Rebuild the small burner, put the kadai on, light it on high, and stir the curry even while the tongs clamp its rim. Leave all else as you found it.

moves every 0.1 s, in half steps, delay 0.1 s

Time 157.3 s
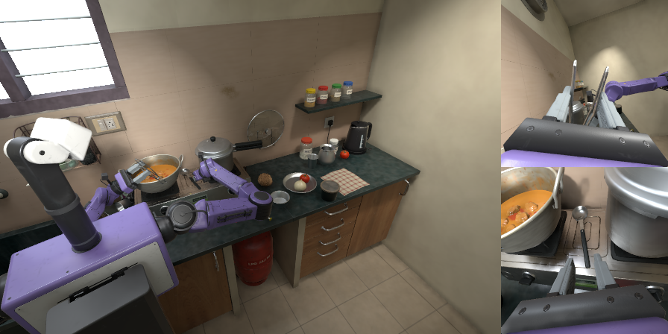C534 R421691517455567559580500560036e502657421 L376645478581461543557537427049e309686376

R453568560
R453574560
R460566553
R469556542
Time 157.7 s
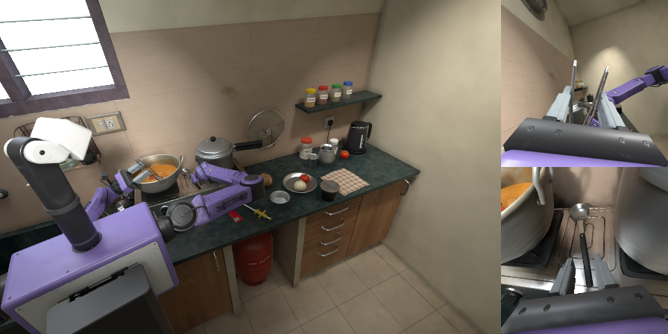C534 R412702527455567559580500560036e496647435 L376645478581461543557537426049e309686376

R479538530
R486524517500498500500
R493510507
R499504501
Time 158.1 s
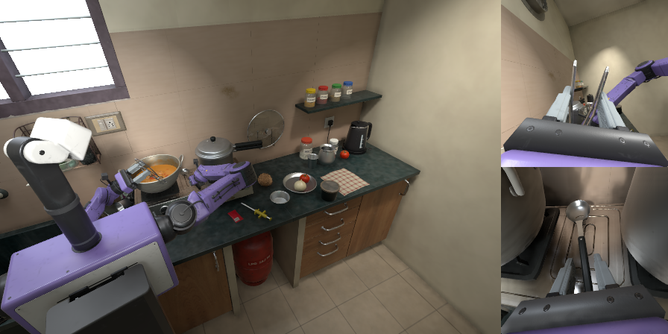C534 R408709532455567559580500561036e487638445 L376645478581461543557537426049e309686376

hold
hold
hold
R500500500500500500464
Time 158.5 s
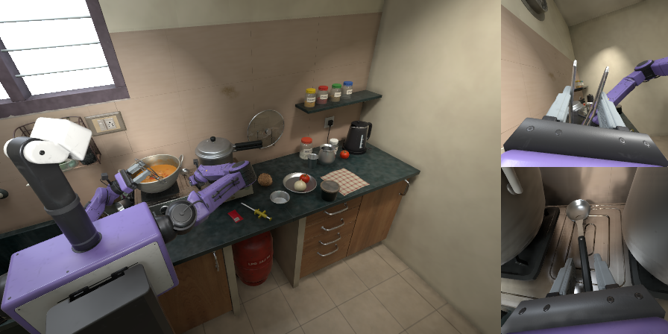C534 R408709532455567559579500561036e486637445 L376645478581461543557537426049e309686376

hold
hold
hold
hold
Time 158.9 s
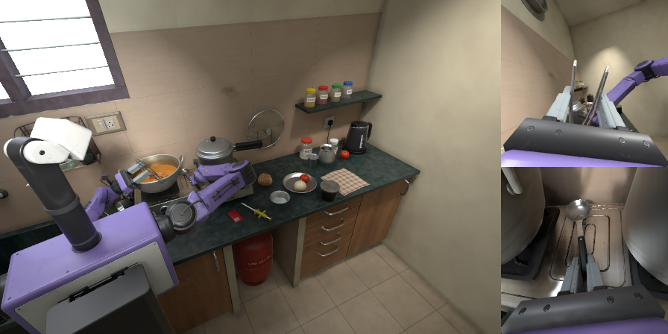C534 R408709532455567559579500561014e486637445 L376645478581461543557537426049e309686376

hold
hold
hold
R503492497
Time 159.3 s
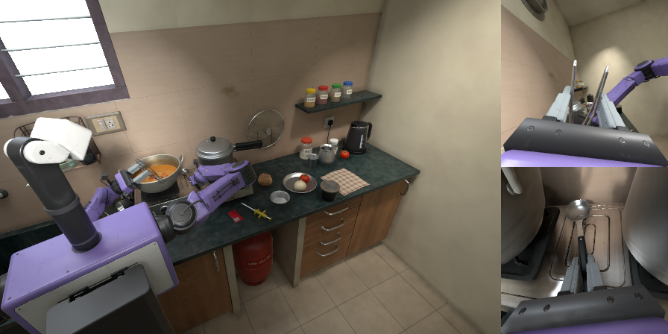C534 R408709532455567559579500561014e486637445 L376645478581461543557537426049e309686376

R506482494
R514472483
R523470469
R533472454
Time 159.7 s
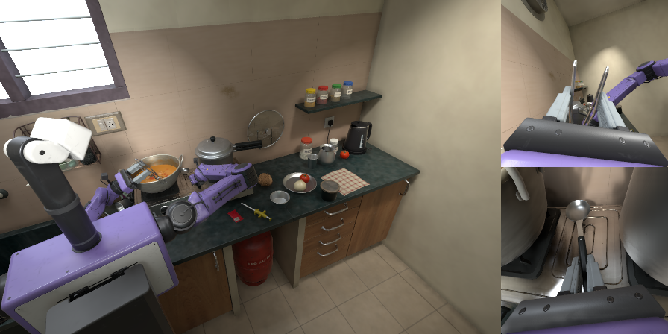C534 R410706531455568558579500561014e489639443 L376645478581461543557537426049e309686376

R540474444501500501500
R544476440
R544476440
R544470442
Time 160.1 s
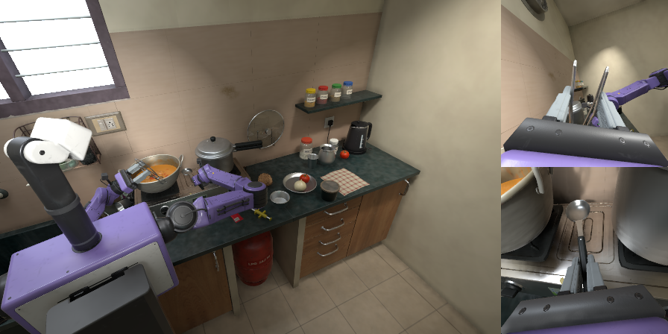C534 R417702521455567559579500561014e498652430 L376645478581461543557537427049e309686376

R541462445
R540454449
R537450452
R536446454
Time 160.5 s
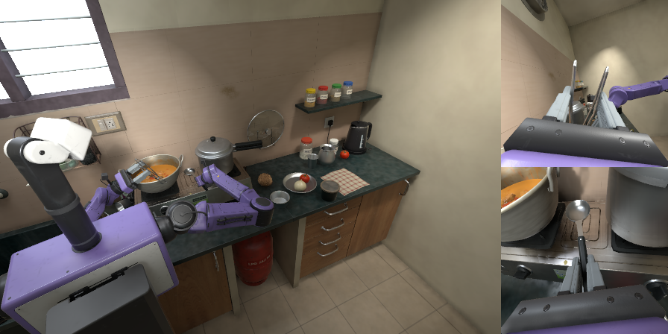C534 R424695512455567559579500561014e502661416 L376645478581461543557537426049e309686376

R533442456
R529436463
R523432469
R519428476
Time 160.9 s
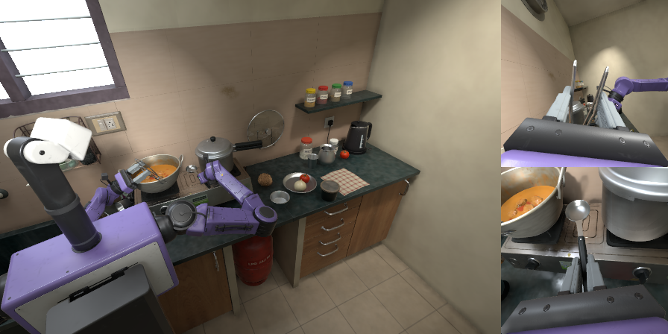C534 R430685504455567559579500561014e504664407 L376645478581461543557537427049e309686376

R516424479
R514422480
R509422480
R493422482491498503500
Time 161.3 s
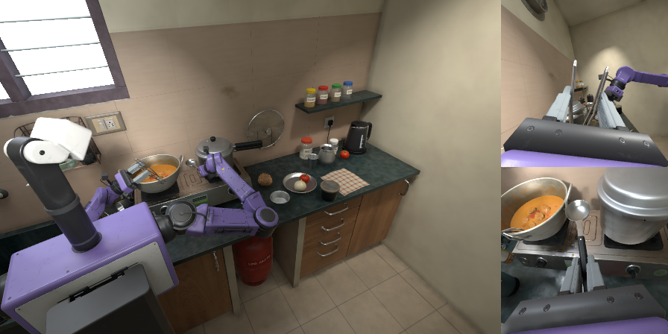C534 R433672500455567559579500561014e505663405 L376645478581461543557537426049e309686376

R469420486484496504500
R435422494475492505500
R407426505469488503500
R387436519469484497500
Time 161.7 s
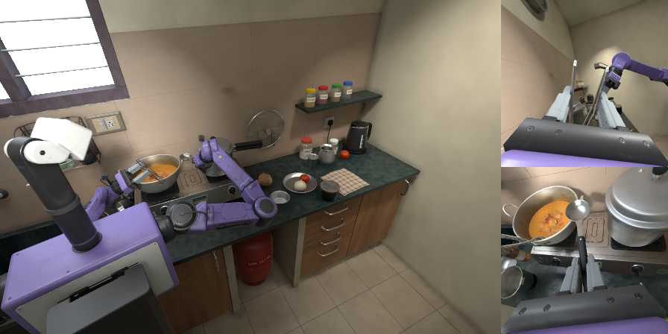C534 R426658498452572550578509563014e504658413 L376645478581461543557537427049e309686376

R381448533473482490500
R381460547479480481500
R385468560485480473500
R388478568489478466500
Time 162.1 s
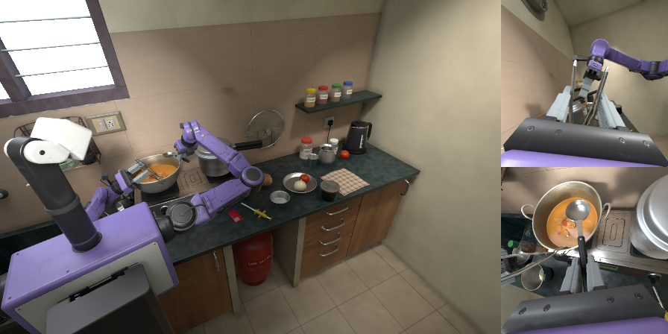C534 R406650504453583531571514569014e494639437 L376645478581461543557537427049e309686376

R388486571492478463500
R391496566492478460500
R398506559490478462500
R418512542492482469500
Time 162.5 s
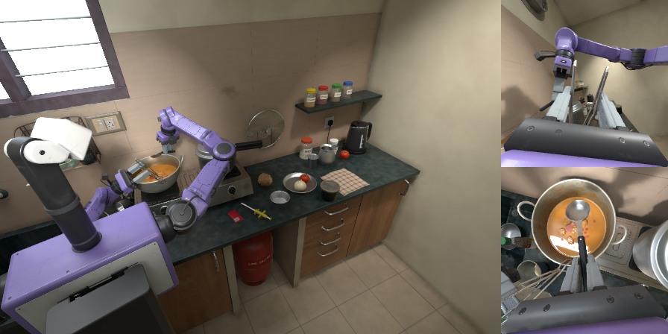C534 R386648516470594519563504578014e469620454 L376645478581461543557537426049e309686376

R443514528494488480500
R472508514499494490500
R491504506
hold
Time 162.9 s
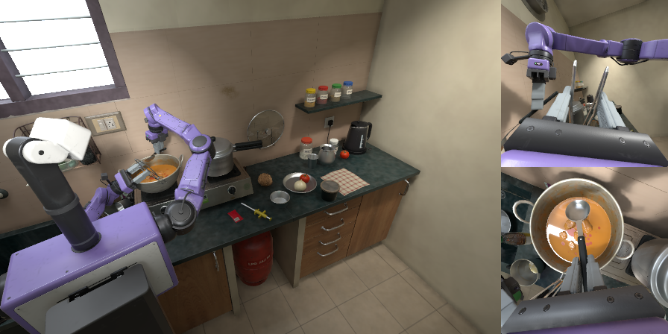C534 R376649521481597513557500582014e448614459 L376645478581460543557537426049e310686376

hold
hold
R501512501
R501526501
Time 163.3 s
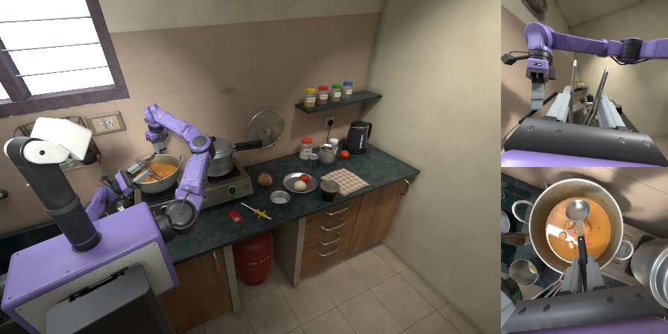C534 R376650521481597514557500582014e448614459 L376645478581461543557537426049e309686376

R501548501499498499500
R501564501
R501572501
R501570501499500501500e514536509
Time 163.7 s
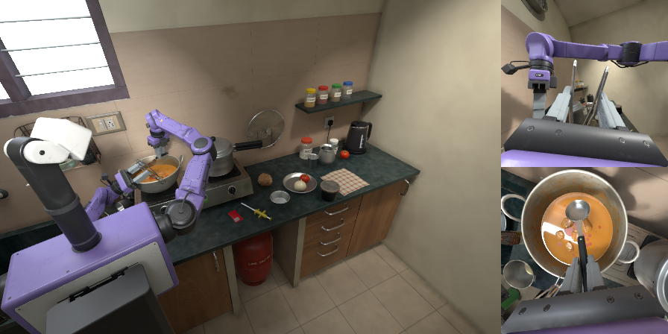C534 R376658521482597513557500582014e449617460 L376645478581461543557537426049e309686376

R504554501499504501500e511532509
R511540500499508499500e508522506
R521518502497512494500
R531504500493516490500
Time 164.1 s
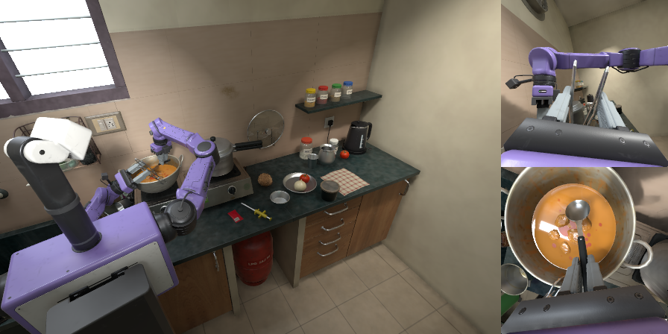C534 R377668522482598512559500581014e451622461 L376645478581461543557537426049e309686376

R541492496490516487500
R545486489489512486500
R551482481487502484500
R553480471485494482500
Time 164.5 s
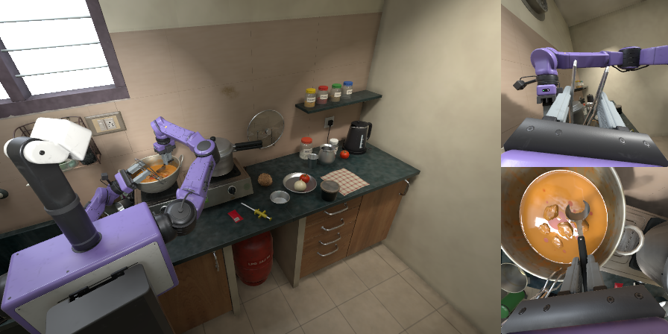C534 R384667521491599508565500576014e451621461 L376645478581461543557537426049e309686376

R547482459485482482500
R536486451486470483500
R517494446490460487500
R499500450494454491500
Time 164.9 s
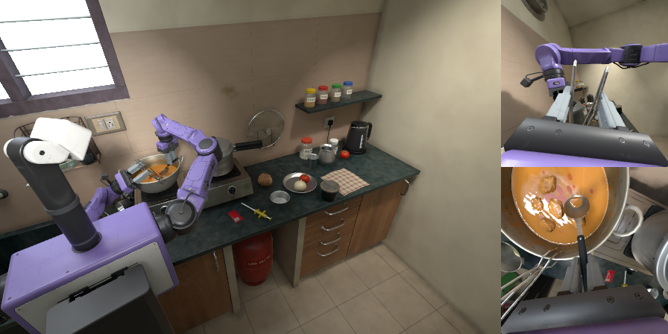C534 R391664514499600500556500583015e454617459 L376645478581461543557537426049e309686376

R475506460500452500500
R455514471503454509500
R441526488503462514500
R435532505504474521500
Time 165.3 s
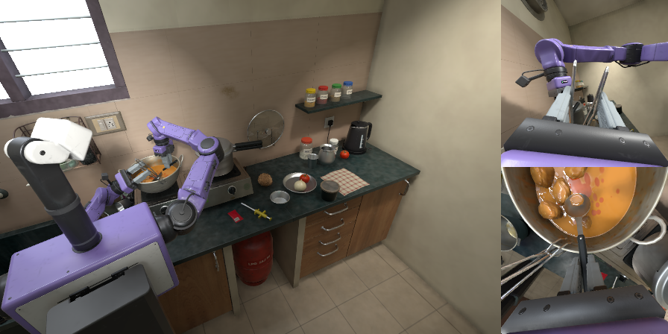C534 R387665508499600501531500595014e456617458 L376645478581461543557537427049e309686376

R436534524505488525500
R443534536507504527500
R454536542505518523500
R467532546506530517500
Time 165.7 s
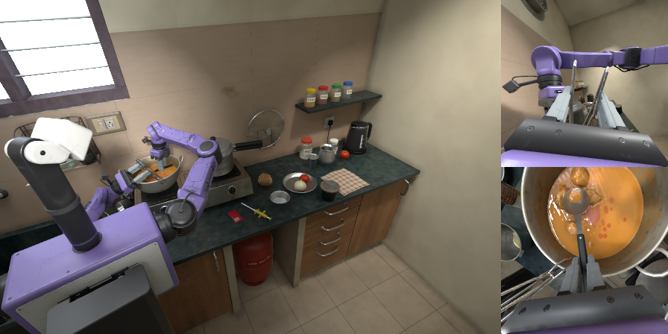C534 R377671512484599504526500596015e453621460 L376645478581461543557538427049e309686376

R486522545506540511500
R507510541503548506500
R524502533500550497500
R539494523493546490500
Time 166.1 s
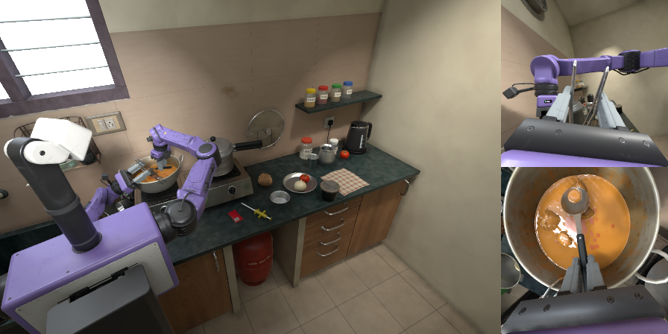C534 R375674519479597510548501588014e452624462 L376645478581461543557538427049e309686376

R554482509490536484500
R561474493486522480500
R564470476485506479500
R561470465485492479500
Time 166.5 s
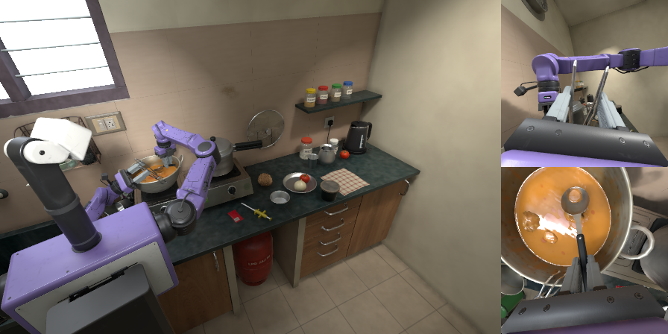C534 R384671521491599507565500576014e452622461 L376645478581461543557537426049e309686376

R547476454486478480500
R531480449487466484500
R510488448492458489500
R496494453494456494500
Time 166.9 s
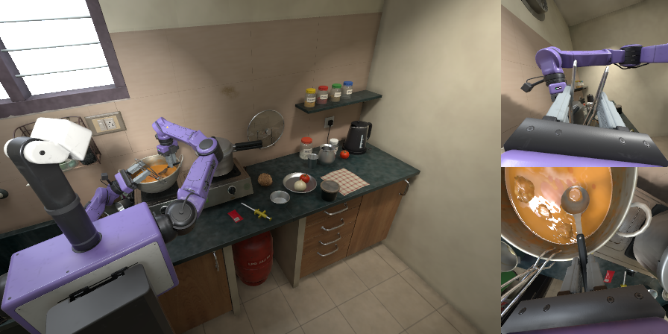C534 R392667513501600500554500584014e455618459 L376645478581461543557537427049e309686376

R488498465499464499500
R486500477500474500500
R489500489501484501500
hold
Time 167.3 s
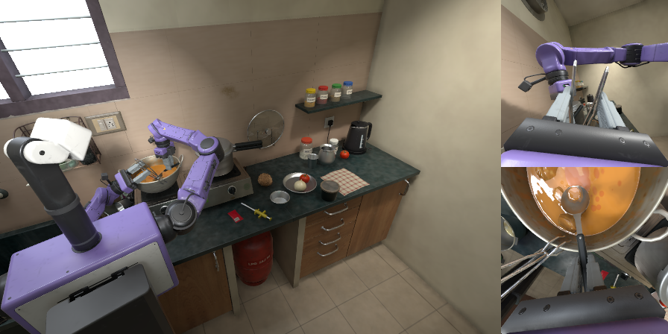C534 R390667507503600499535500594014e456617458 L376645478581461543557537426049e309686376

hold
R501498499
hold
hold
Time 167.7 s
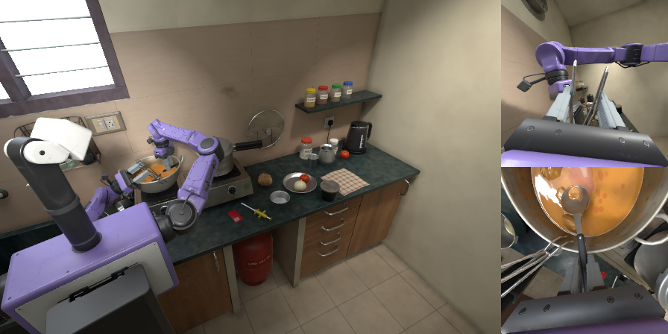C534 R389667507502600499533500594014e456617458 L376645478581461543557537426049e309686376

hold
hold
hold
hold
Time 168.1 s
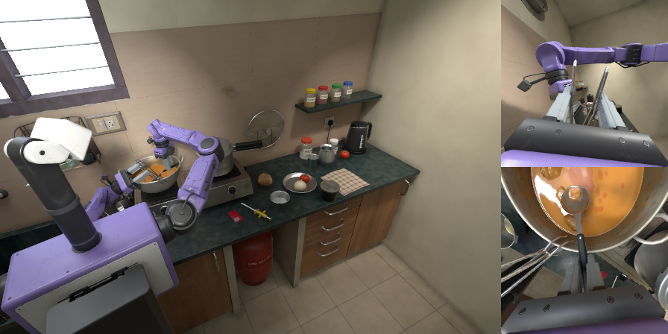C534 R389667507502600499533500594014e456617458 L376645478581461543557537427049e309686376

R500492500497500497500
R501484499496500493500
R500472497494500486500
R497464497494500483500
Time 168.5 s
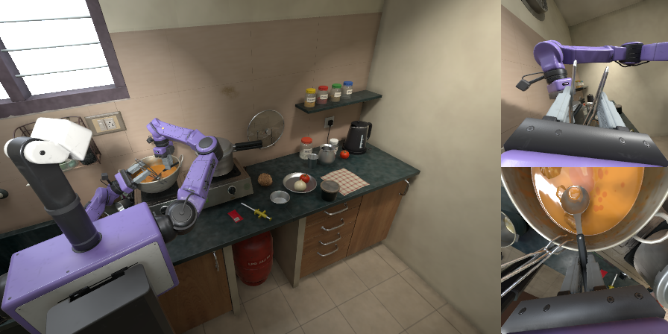C534 R390666507505600497533501594014e455616458 L376645478581461543557537427049e309686376

R487466496496494484500
R476478498497488491500
R459498504501484504500
R446518514504484516500
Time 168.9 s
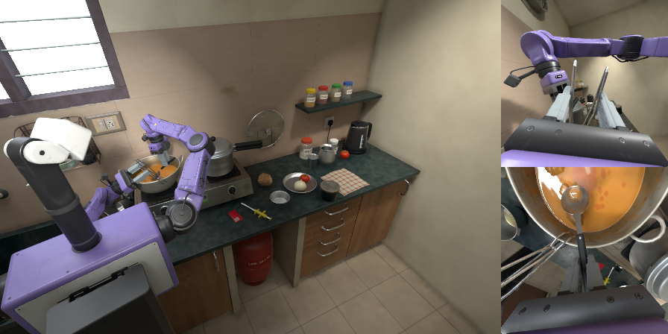C534 R387661507513599495529501596014e447611458 L376645478581461543557537427049e309686376

R442532526507492521500
R445536535508504526500
R456536544508518523500
R470532546507530521500
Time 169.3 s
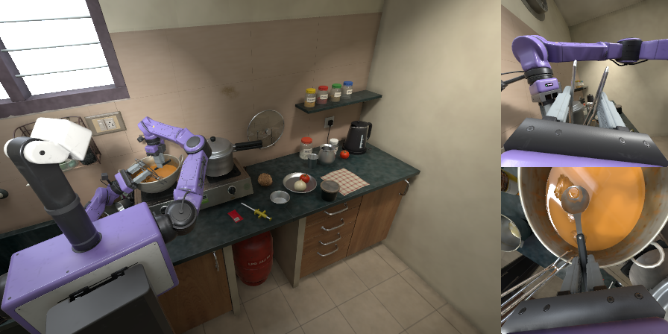C534 R377666511501600499526501597014e443615460 L376645478581461543557537426049e309686376

R488524545506540514500
R505516540504548507500
R522506531500548500500
R538498521496544493500
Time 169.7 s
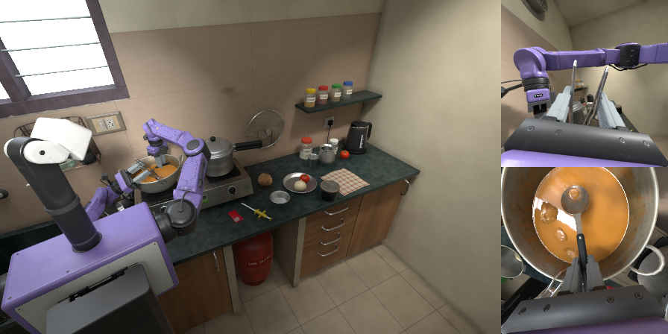C534 R375670519494600503548501587014e441619462 L376645478581461543557537426049e309686376

R552488507490536487500
R561482493487524482500
R565482478485510479500
R561484465483496477500
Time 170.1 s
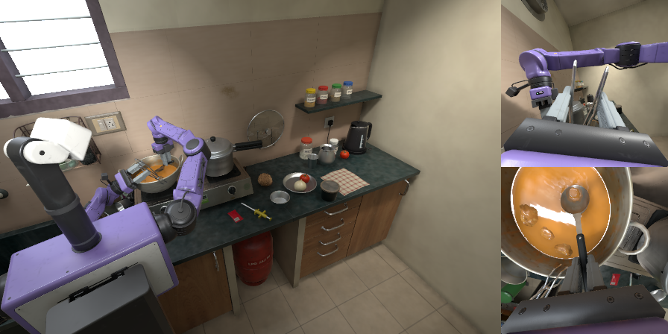C534 R384668520501600498565501576014e442618461 L376645478581461543557537427049e309686376

R548488455485480479500
R533492448486468480500
R513498448490458487500
R493504453494452494500e518496496
